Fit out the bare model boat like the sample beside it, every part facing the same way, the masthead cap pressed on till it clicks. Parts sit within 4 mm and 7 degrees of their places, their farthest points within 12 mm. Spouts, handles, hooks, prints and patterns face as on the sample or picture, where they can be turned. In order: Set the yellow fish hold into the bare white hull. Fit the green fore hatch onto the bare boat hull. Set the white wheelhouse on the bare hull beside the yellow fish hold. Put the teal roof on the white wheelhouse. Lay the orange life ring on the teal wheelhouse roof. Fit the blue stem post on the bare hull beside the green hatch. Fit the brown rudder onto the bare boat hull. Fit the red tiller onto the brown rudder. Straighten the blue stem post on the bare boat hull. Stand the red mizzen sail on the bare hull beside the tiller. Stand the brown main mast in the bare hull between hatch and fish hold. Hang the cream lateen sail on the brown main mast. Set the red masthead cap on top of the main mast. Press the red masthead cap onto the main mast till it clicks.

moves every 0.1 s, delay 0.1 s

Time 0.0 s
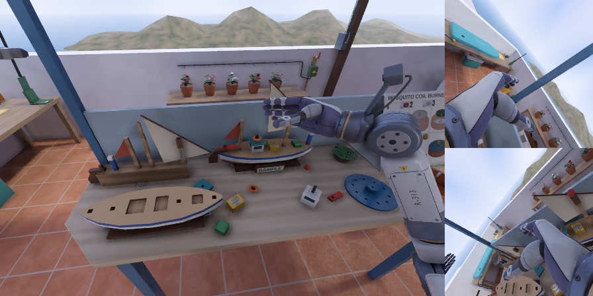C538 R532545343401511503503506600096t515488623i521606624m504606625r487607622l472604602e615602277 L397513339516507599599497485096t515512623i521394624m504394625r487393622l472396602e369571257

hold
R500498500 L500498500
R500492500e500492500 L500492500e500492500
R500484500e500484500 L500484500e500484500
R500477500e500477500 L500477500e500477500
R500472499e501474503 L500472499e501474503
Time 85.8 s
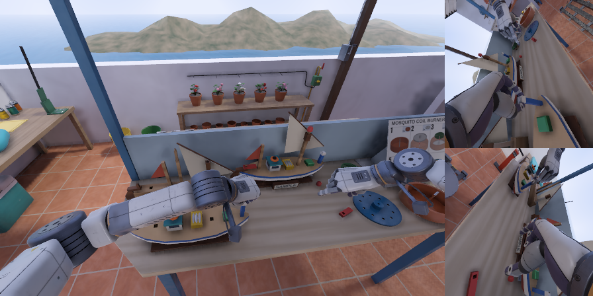C538 R600622345502594534400501504060t515496624i515598625m507544574r490540566l478539559e641554255 L520619334499594535408513462001t512466623i519442626m507457564r491459557l481463558e419595293

L500510500
L500512501
L500512500
L499511501
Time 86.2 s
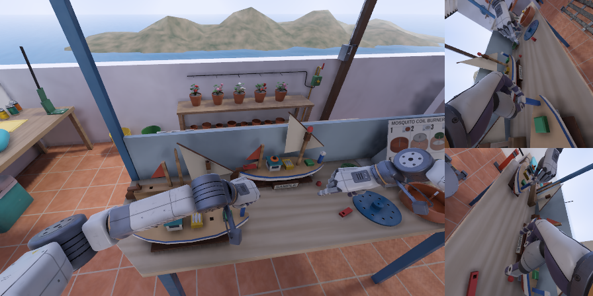C538 R600622345502594534400501504060t515496624i515598625m507544574r490540566l478539559e641554255 L520621334499594535409513462001t512465623i519442626m507457564r491459557l481463558e419597292

L499511501
hold
hold
hold
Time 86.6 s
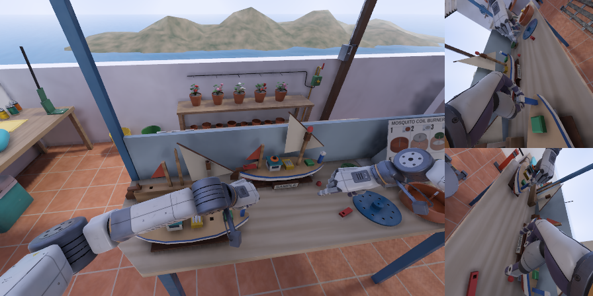C538 R600622345502594534400501504060t515496624i515598625m507544574r490540566l478539559e641554255 L520624334499594535409513462001t511465623i519442626m507457564r491459557l481463558e419598291

hold
hold
Lt502490497i500509496l500501501
L500499500t499500500i500499500l500499500
Lt499502500i500497500l500499500
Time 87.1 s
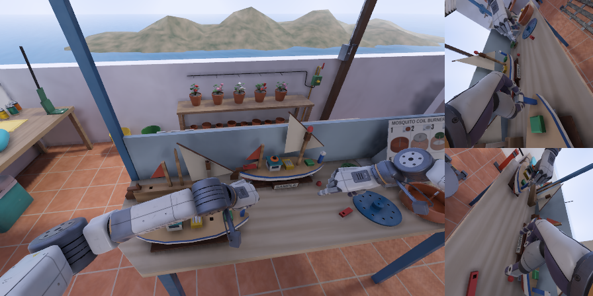C538 R600622344502594534400501504060t515496624i515598625m507544574r490540566l478539559e641554254 L520625334499594535409513461000t512465623i519443625m507457564r491459557l480464559e419598291

Lt500504500i500496500l501500500
L500495499t501510500i499489500m500500503r500500502l500500501
L500489498t502523500i498475500m500500506r500501504l500499501
L499479496t502531501i497468500m500500506l499499500
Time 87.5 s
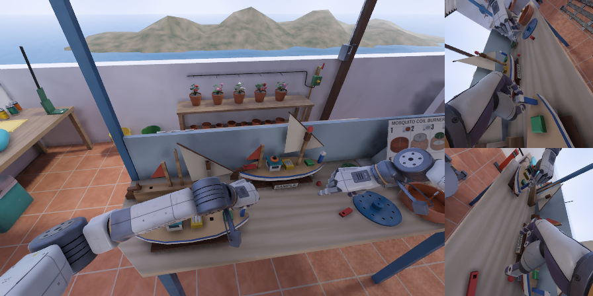C538 R600622345502594534400501504060t515496624i515598625m507544574r490540566l478539559e641554255 L520623334499594535409513462013t512473624i519434625m507457566r491459558l480463559e419598291

L495472495t502525501i498475500m500500506l499499500
L479472495500501500500i498488500r499500502
L460479497500502501500i499497500l500499501
L444487499500503502500m500500501r500500502
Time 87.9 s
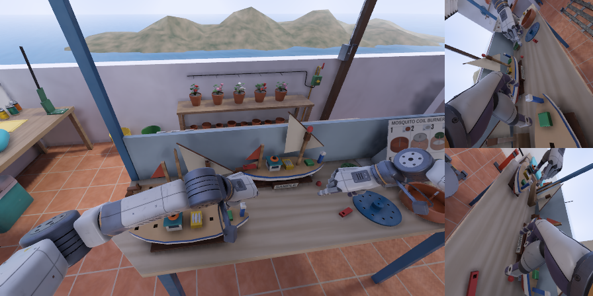C538 R600622344502594534400500504060t515496624i515598625m507544574r490540566l478539559e640554255 L515614332499594535408513462057t514502625i516404626m507457573r490460562l478462559e416594293

L439492500500504501500r500500502
L438494500499504501500i499500500r500500502
L439495500499504501500r500500502
L439496502500504502500r500500502e452478465
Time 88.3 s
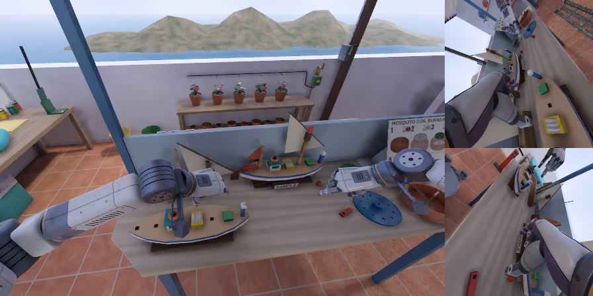C538 R600622344502594534400501504060t515496624i515598625m507544574r490540566l478539559e641554255 L492610332499594535406511467057t515503625i515404626m507457574r490460564l479461560e397588284

L439498504500504502500
L438500508500504502500
L439503512499504502500
L441507517499504502500
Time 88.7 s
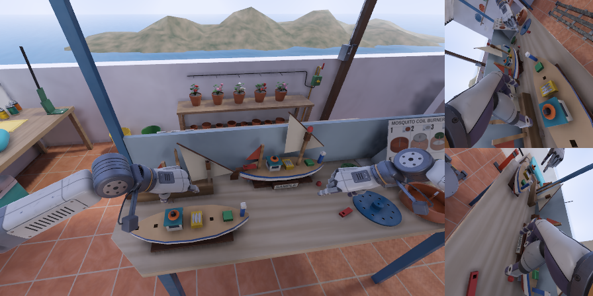C538 R600622345502594534400500504060t515496624i515598625m507544574r490540566l478539559e641554255 L468610334499594535404509472057t515503625i515404626m507457574r490460566l479461560e379581270

L443509521500504501500
L446512525500504501500
L447515527500504502500
L448516529500505502500
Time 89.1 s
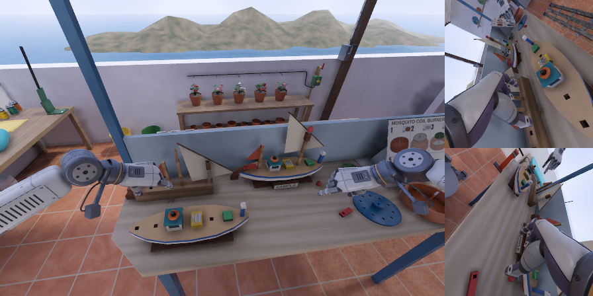C538 R600622345502594534400501504060t515496624i515598625m507544574r490540566l478539559e641554255 L446613343499594535403508477057t515503625i515404626m507457574r490460566l479461560e372577260

L448517530500505502500
L449516531500504502500
L451517530500504502500
L456518527500503502500
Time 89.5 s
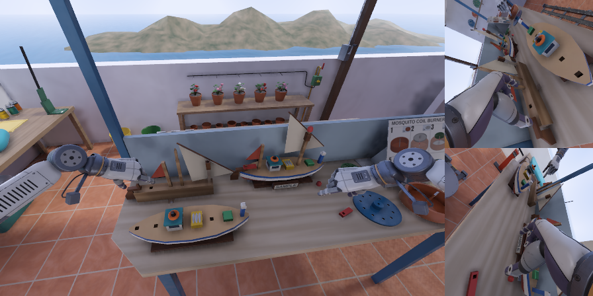C538 R600622345502594534400501504060t515496624i515598625m507544574r490540566l478539559e641554255 L426620354499594534402506483057t515503625i515404626m507457574r490460566l479461560e373578260

L464518523500503501500
L478518515
L489517509e505502506
L498512503501500501500
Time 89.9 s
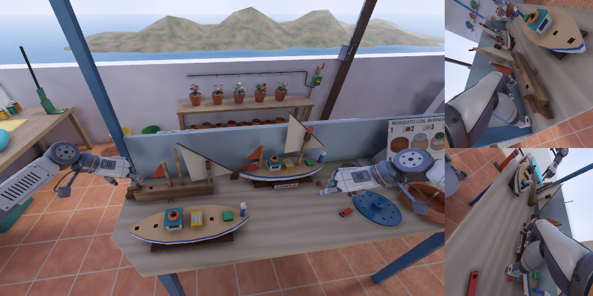C538 R600622344502594534400501504060t515496624i515598625m507544574r490540566l478539559e641554254 L414627362500594534401505486057t515503625i515404626m507457574r490460566l479461560e377581266

hold
hold
hold
L500504501t500497500i500503500
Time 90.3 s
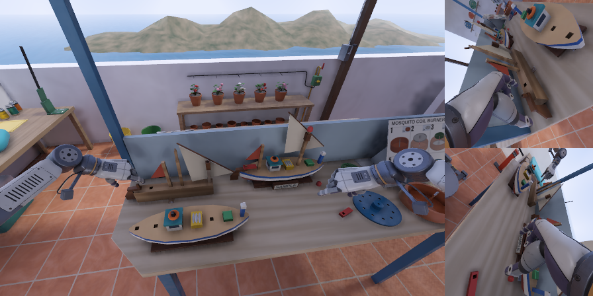C538 R600622345502594534400501504060t515496624i515598625m507544574r490540566l478539559e641554255 L413629363499594535401504486057t515503625i515404626m507457574r490460566l479461560e377581266

L500508502
L500514504499500501500t500497500i500503500
L500517505t500497500i500503500
L501517504
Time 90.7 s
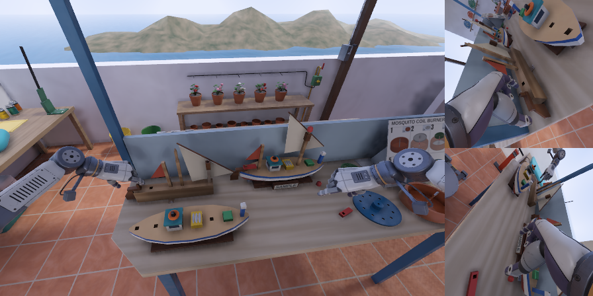C538 R600622345502594534400501504060t515496624i515598625m507544574r490540566l478539559e641554255 L413632364499594534401504486052t515499625i515408626m507457574r490460566l479461560e378582267

L500514503t500498500i500503500
L500510502t500498500i500503500
L500507502t500498500
L500504501t500498500i500503500
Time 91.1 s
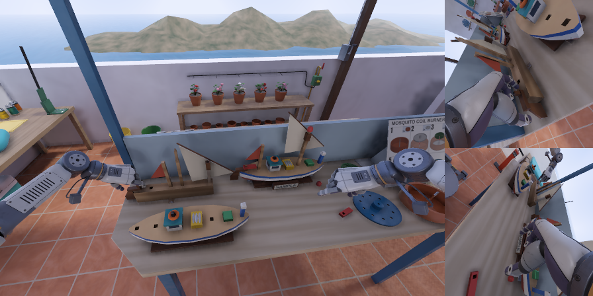C538 R600622345502594534400501504060t515496624i515598625m507544574r490540566l478539559e641554255 L413638365499594534401503486047t515496625i515412626m507457574r490460566l479461560e380584269

Lt500497500i500503500
hold
Lt500498500i500503500
Lt500498500i500503500
Lt500498500i500503500
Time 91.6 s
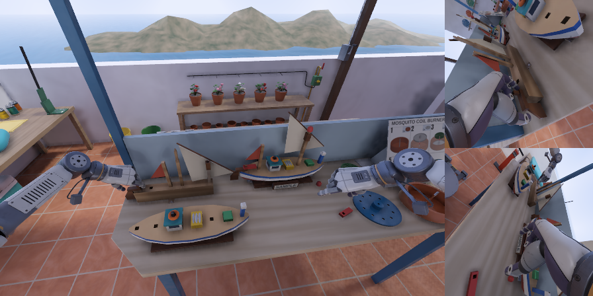C538 R600622345502594534400501504060t515496624i515598625m507544574r490540566l478539559e641554255 L413638365498594534401503486042t515493625i515416626m507457574r490460566l479461560e381585269

Lt500498500i500503500
Lt500498500i500504500
Lt500497500i500505500
Li500505500
Lt500497500i500500499
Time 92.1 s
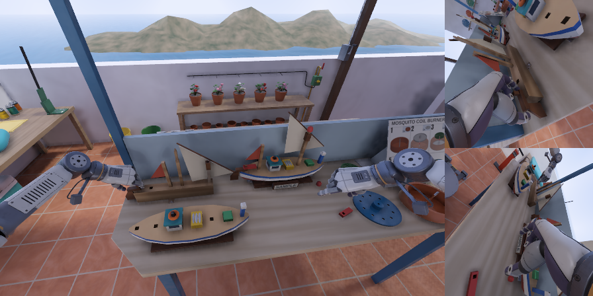C538 R600622345502594534400501504060t515496624i515598625m507544574r490540566l478539559e641554255 L413638365498594534401503486037t515490625i515420626m507457574r490460566l479461560e381585269

Lt500497500
Lt500496500
hold
Lt500496500
Ll501502499
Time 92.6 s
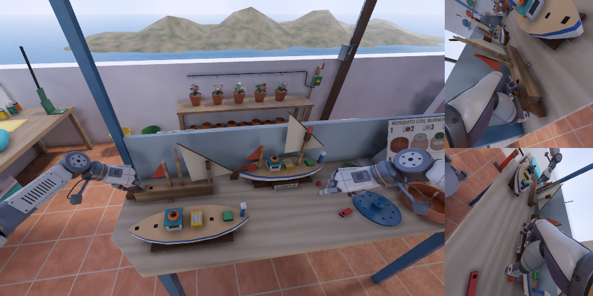C538 R600622345502594534400501504060t515496624i515598625m507544574r490540566l478539559e641554255 L413638365498594534401503486033t515486625i515420625m507457574r490460566l479461560e381585269

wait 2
Ll501502500
hold
Ll501501501
hold
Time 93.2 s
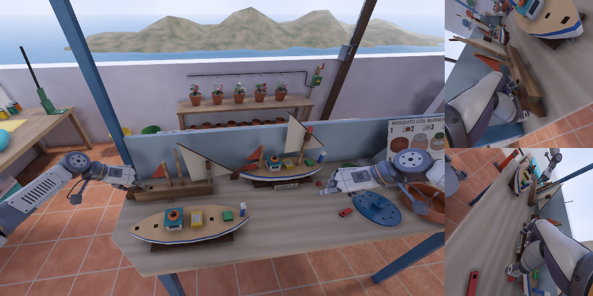C538 R600622345502594534400501504060t515496624i515598625m507544574r490540566l478539559e641554255 L413638365498594534401503486032t515485625i515419625m507457574r490460566l480465560e381585269

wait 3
L500495500
L500489500
L500481500
L501477497
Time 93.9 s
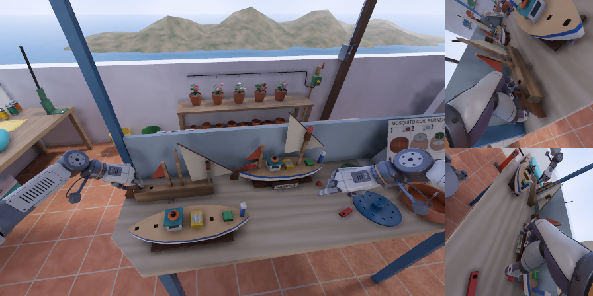C538 R600622344502594534400501504060t515496624i515598625m507544574r490540566l478539559e641554255 L413636365498594534401503486032t515485625i515419625m507457574r490460566l480465560e380584269

L505477486
L510481472500500501500
L514486458e477489466
L517489451500500501500e476487461
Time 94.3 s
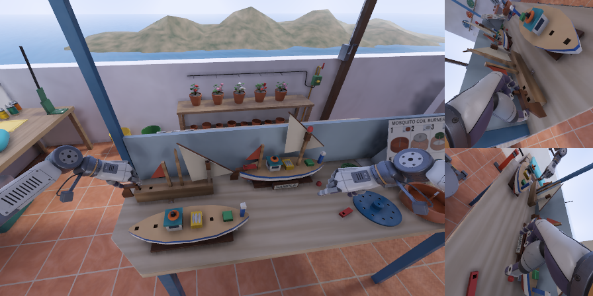C538 R600623344502594534400500504060t515496624i515598625m507544574r490540566l478539559e641554254 L416628358497594534401502486032t515485625i515419625m507457574r490460566l480465560e376581264

L518491447e478485461
L519492446499500501500
L519491447
L518493449499501501500
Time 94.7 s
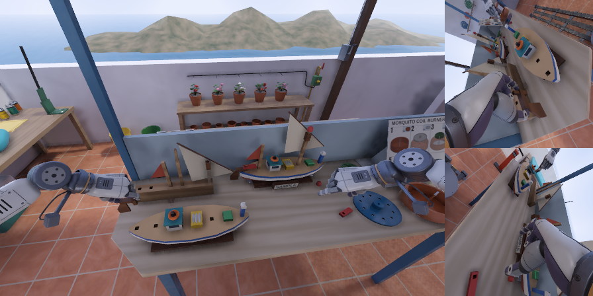C538 R600622345502594534400500504060t515496624i515598625m507544574r490540566l478539559e641554255 L422624338496594534401501486032t515485625i515419625m507457574r490460566l480465560e367575249

L515500457
L512509467
L507515481
L503515493500500500500
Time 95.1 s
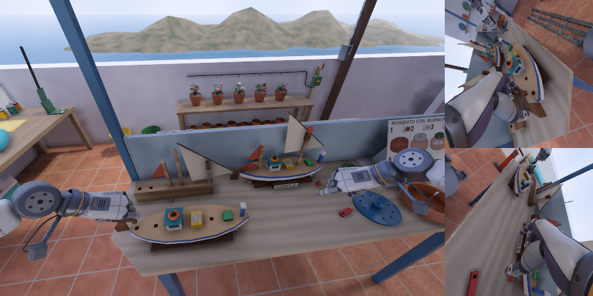C538 R600622345502594534400500504060t515496624i515598625m507544574r490540566l478539559e641554255 L428625323495594534401500487032t515485625i515419625m507457574r490460566l480465560e363571238

L500511500
hold
hold
hold
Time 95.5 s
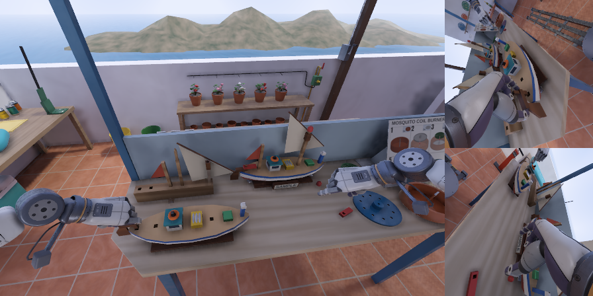C538 R600622344502594534400501504060t515496624i515598625m507544574r490540566l478539559e641554254 L428628322495594534401500486032t515485625i515419625m507457574r490460566l480465560e363571236

L500500500499499502500
L499501501498498503500
L500503501
L500504500499500501500
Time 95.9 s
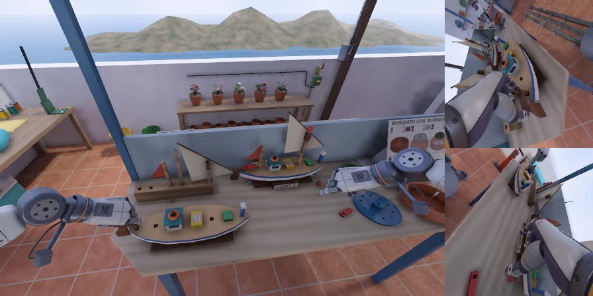C538 R600622345502594534400501504060t515496624i515598625m507544574r490540566l478539559e641554255 L428628322492594532401497485032t515485625i515419625m507457574r490460566l480465560e364571237

L500504500
L500504500
L500504500
L500504500
